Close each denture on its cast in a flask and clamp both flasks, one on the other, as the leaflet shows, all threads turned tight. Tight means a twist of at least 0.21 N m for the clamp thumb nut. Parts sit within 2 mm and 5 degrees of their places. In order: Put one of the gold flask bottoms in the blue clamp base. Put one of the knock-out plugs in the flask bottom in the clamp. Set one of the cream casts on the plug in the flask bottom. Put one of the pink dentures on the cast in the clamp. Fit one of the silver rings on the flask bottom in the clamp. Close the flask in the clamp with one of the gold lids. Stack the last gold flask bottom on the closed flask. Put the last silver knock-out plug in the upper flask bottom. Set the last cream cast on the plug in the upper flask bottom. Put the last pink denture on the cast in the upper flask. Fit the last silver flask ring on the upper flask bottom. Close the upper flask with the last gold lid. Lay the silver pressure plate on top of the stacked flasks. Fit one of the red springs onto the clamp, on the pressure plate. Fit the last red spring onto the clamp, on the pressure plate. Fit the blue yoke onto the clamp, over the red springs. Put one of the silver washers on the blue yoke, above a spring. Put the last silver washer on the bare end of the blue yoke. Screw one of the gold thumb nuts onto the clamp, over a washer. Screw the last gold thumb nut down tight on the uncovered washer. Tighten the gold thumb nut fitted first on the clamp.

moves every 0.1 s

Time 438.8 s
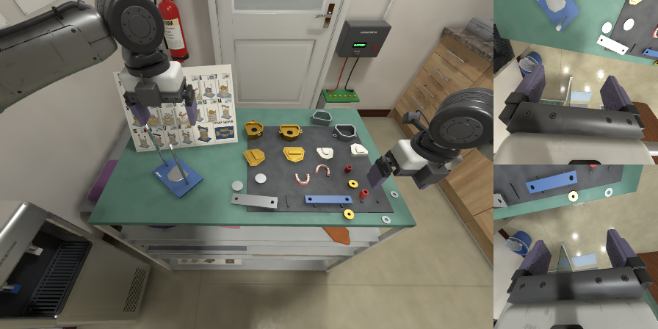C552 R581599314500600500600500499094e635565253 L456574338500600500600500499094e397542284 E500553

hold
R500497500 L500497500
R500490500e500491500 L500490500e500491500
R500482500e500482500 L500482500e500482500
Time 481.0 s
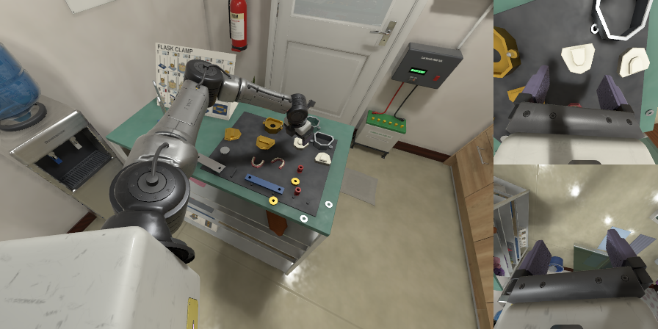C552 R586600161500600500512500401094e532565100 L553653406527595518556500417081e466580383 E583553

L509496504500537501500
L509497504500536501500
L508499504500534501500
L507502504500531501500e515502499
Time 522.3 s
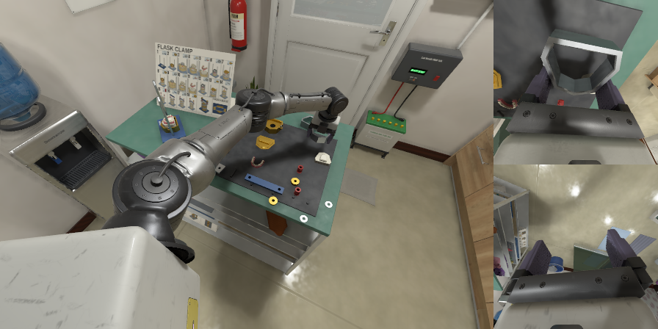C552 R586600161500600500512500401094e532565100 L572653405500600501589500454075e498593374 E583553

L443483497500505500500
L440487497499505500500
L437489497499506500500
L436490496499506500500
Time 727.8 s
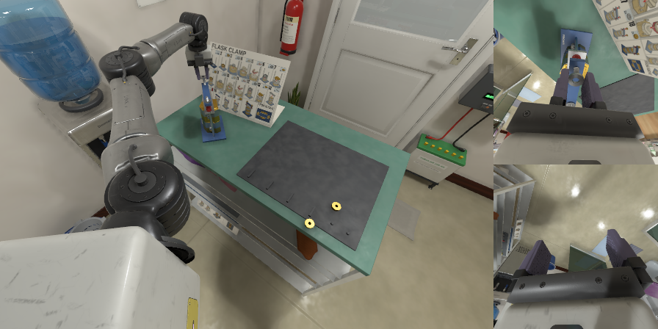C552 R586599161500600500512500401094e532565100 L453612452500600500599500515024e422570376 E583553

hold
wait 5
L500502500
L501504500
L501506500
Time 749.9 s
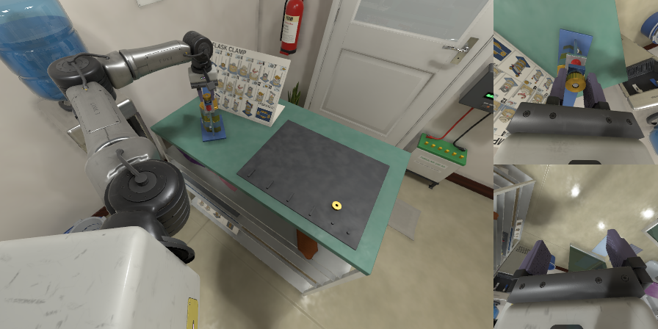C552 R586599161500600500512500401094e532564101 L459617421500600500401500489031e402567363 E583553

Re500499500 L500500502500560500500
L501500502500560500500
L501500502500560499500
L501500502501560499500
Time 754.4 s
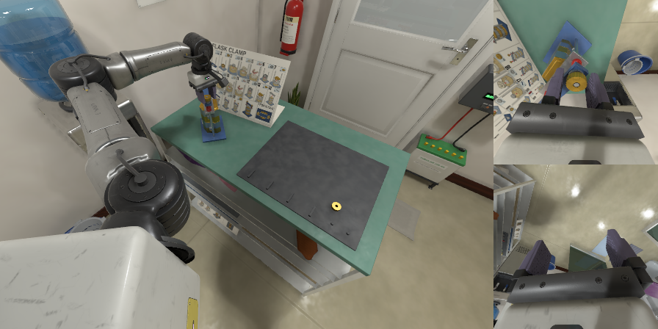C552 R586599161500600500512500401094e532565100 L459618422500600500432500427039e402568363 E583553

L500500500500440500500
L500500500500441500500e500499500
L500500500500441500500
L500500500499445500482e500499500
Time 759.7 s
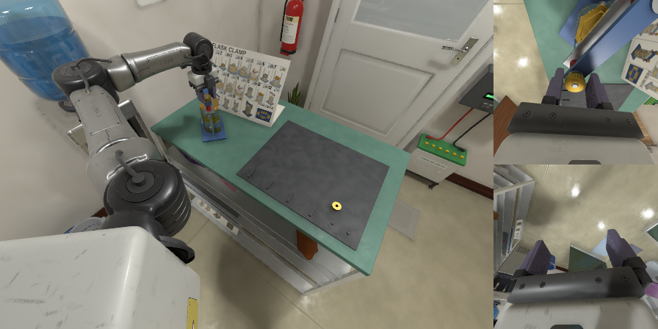C552 R586599161500600500512500401094e532564100 L459618422500600500567500574038e402570364 E583553

L500500500500440500500e500499500
L500500500501440500500e500500500
L500500500501441500500
L500500500500441500500e500498500
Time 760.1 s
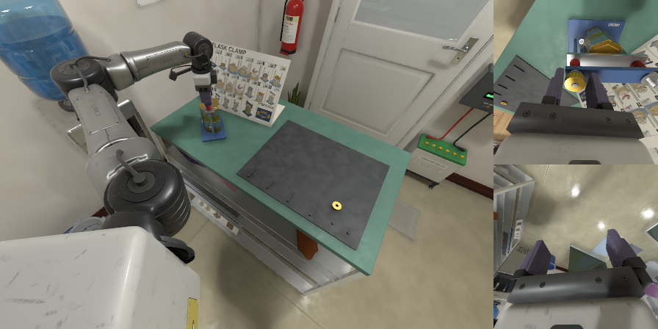C552 R586598161500600500512500401094e532564100 L459617422500600500484500599038e402569363 E583553

L500500500500440500500e500499500
L500500500500440500500e500499500
L500500500500441500500e500499500
L500499500500441500500
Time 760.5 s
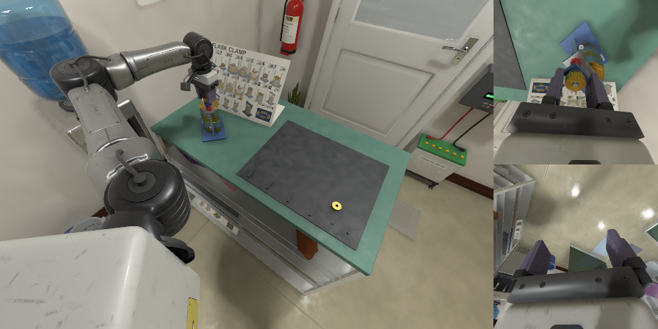C552 R586599161500600500512500401094e532564100 L459618422500600500413500550038e402569363 E583553

L500500500500440500500e501499501
L500500500500440500500
L500500500500441500500e500500500
L500500500500441500500
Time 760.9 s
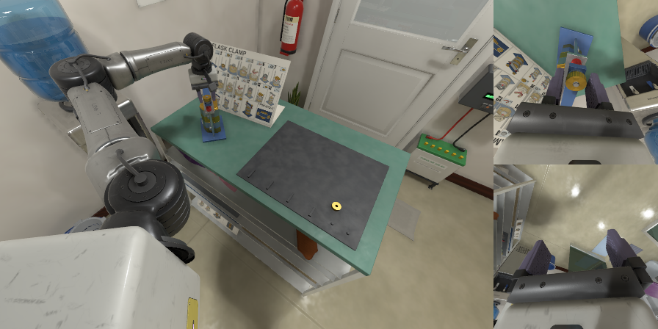C552 R586599161500600500512500401094e532564100 L459618422500600500403500474038e402568363 E583553

L500500500500440500500e500499500
L500500500500440500500
L500500500500441500500e500498500
L500500500500441500500
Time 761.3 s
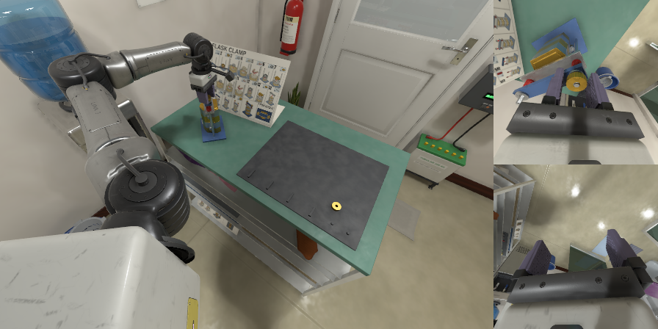C552 R586599161500600500512500401094e532564100 L459618422500600500470500405038e402567363 E583553

L500500500500441500500e500499500
L500500500500444500482
L500500500500465500500
L500500500500488500500
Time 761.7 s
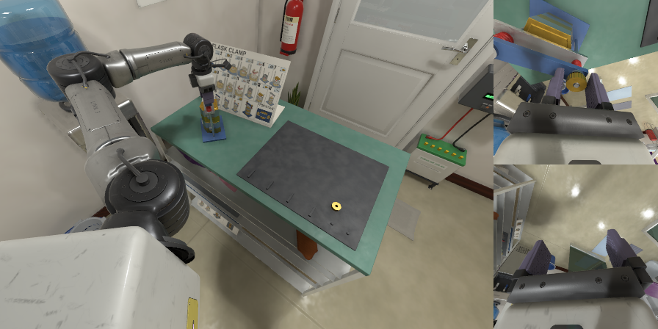C552 R586599161500600500512500401094e532564100 L459618422500600500540500408038e402566363 E583553

hold
L500500500500500500500
hold
L499500501500504500500
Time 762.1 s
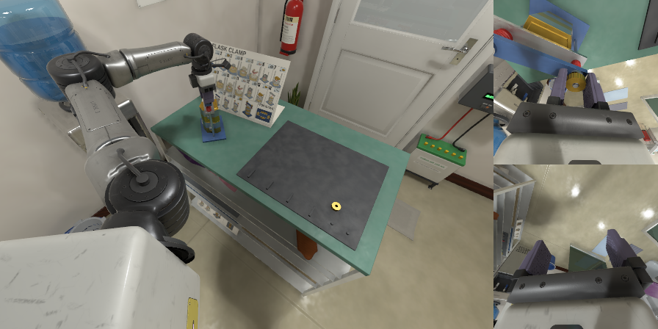C552 R586599161500600500512500401094e532564100 L460618421500600500544500410030e402566363 E583553

L499500501500525500500e500503500
L499500501500547500500
L499500501500557500500e499506500
Re500499500 L499500501500560500500
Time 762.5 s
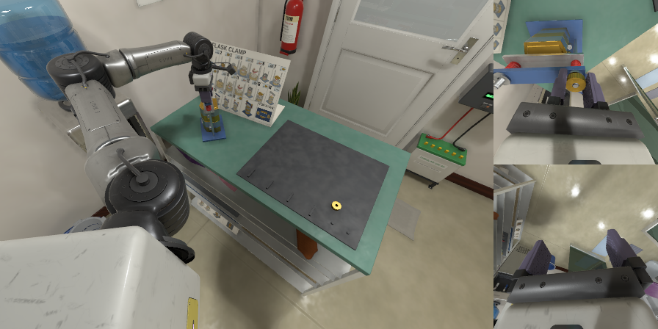C552 R586599161500600500512500401094e532564100 L460618421500600500488500401029e402567363 E583553

L499500501500560500500
L499500501500560500500
L499500502500560500500e500500500
L500500502500561500500
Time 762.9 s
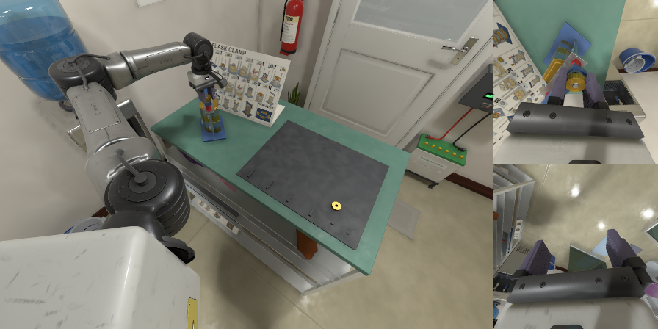C552 R586599161500600500512500401094e532564100 L459618421500600500415500447029e402568363 E583553

L500500502500560500500e500502500
L500500502500560500500
L500500502500560500500e500503500
L500500502500561500500
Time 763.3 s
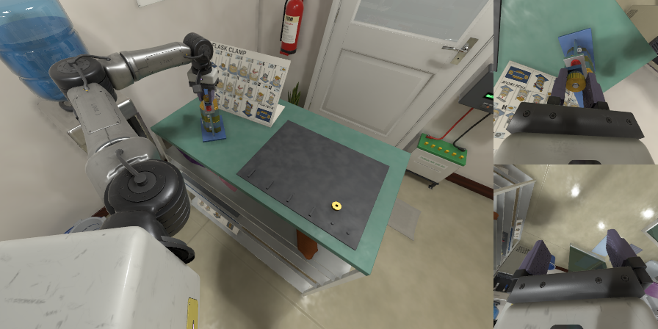C552 R586599161500600500512500401094e532564100 L459618421500600500406500533029e402568363 E583553

L500500502500560500500e500503500
L501500502500560500500
L501500502500561499500e501503501
L501500502500560499500
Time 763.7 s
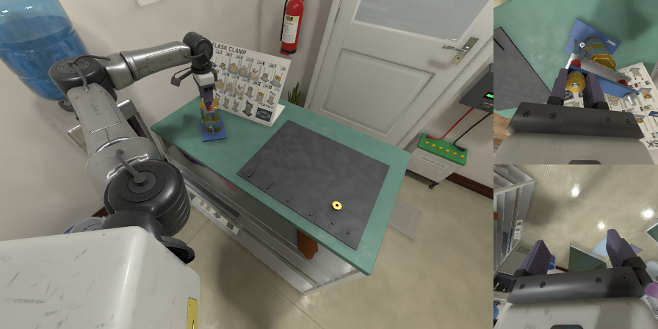C552 R586598161500600500512500401094e532564101 L459617421500600500467500594029e402569363 E583553

L501500501500560500500e500504501
Re500498500 L501500501500560500500
L501500501500560500500
L501500501500560500500
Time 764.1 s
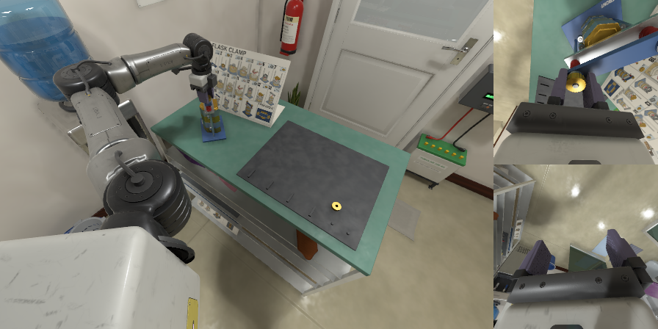C552 R586599161500600500512500401094e532564100 L459618421500600500552500585029e402571363 E583553

L501500501500560500500
L501500500500560500500e501500501
L501500500500560500500
L501500500500560500500e500501500
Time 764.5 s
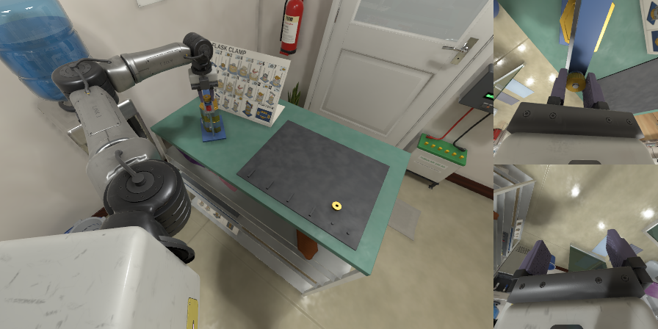C552 R586599161500600500512500401094e532564100 L459618422500600500599500512029e402570363 E583553

L500500500500560500500
Re500499500 L500500500500555500510e500503500
L500500500500535500500
hold
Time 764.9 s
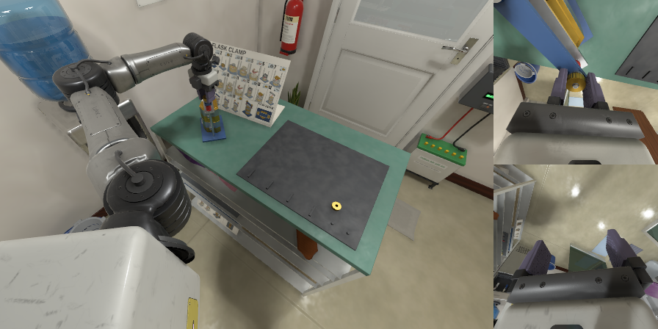C552 R586599161500600500512500401094e532564100 L459618422500600500581500442029e402571363 E583553

L500500500500502500500
hold
hold
hold
hold
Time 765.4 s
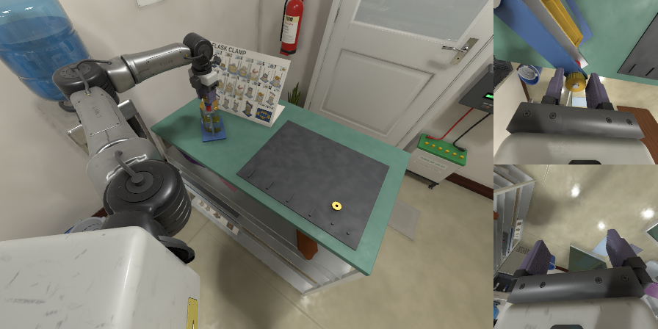C552 R586599161500600500512500401094e532564100 L459618422500600500580500440039e402571363 E583553

L500493500
L501486499
L507477495
L515473488499500500507
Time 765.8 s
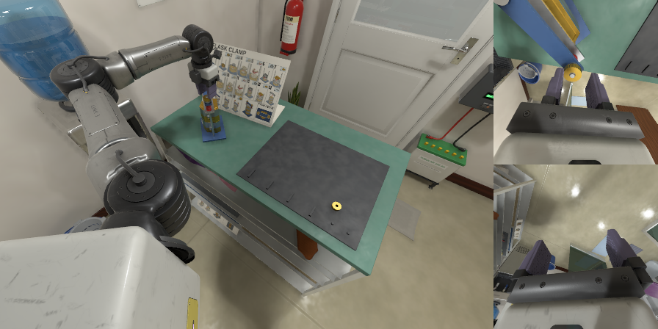C552 R586599161500600500512500401094e532564100 L461612421500600500581500441039e402569363 E583553

L529483478e506500505
Re500503499 L540497470
L546508466
L547512464
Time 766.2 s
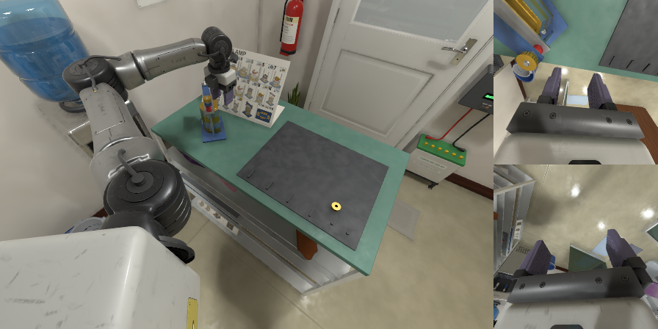C552 R586600161500600500512500401094e532566100 L479611407500600500580500441046e406570367 E583553

L548513464
L548514464
L548515464500501500500e529505517
L547515464
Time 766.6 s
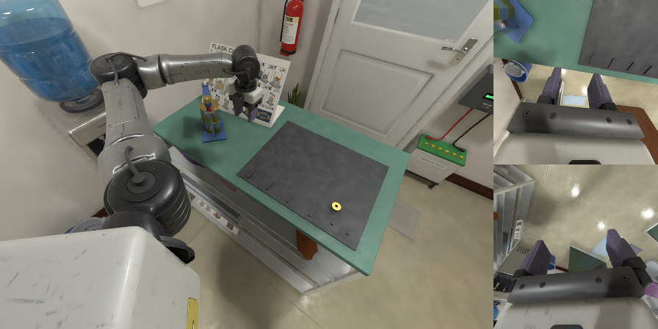C552 R586600161500600500512500401094e532566100 L499617391500600500580501440046e417570373 E583553

L548515463
L547516464
L547517465
L546518465
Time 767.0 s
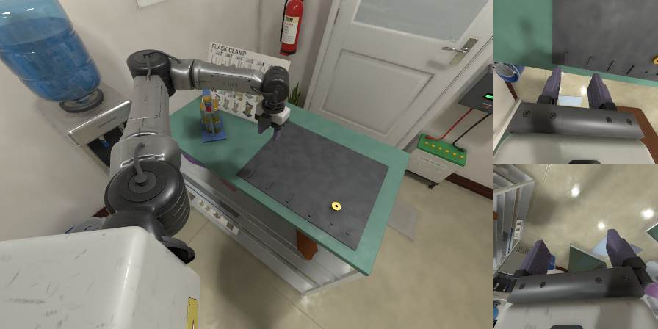C552 R586600161500600500512500401094e532566100 L520624375500600500580500440046e436572381 E583553

L547519464
L546520464
L546520465
L546521465
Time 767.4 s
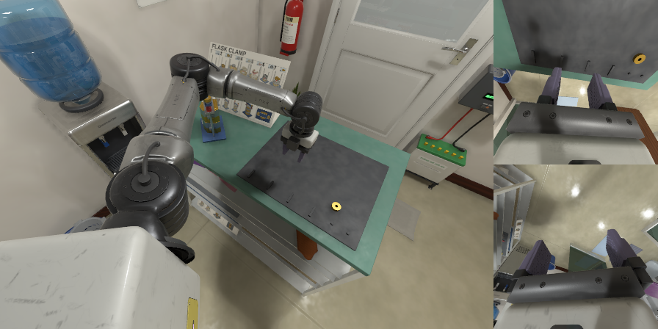C552 R586600161500600500512500401094e532566100 L540633360499600500580500440046e459575384 E583553

L546521465
L545522465
L544522466e554511489
L543522467500501499500e554509485
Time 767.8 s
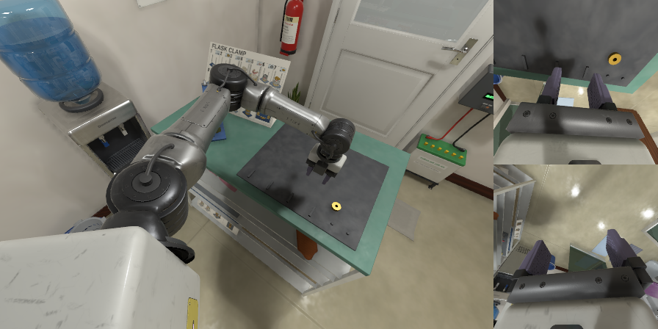C552 R586599161500600500512500401094e532566100 L559642345499600500580500440046e484581381 E583553

L541521470
L537521472
L532522475
L527522480
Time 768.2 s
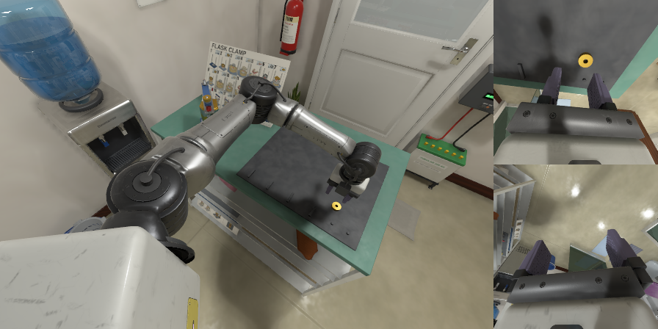C552 R586599161500600500512500401094e532565100 L574651333500600500580500439046e503585373 E583553

L516520488
L506516496
L501509500
hold
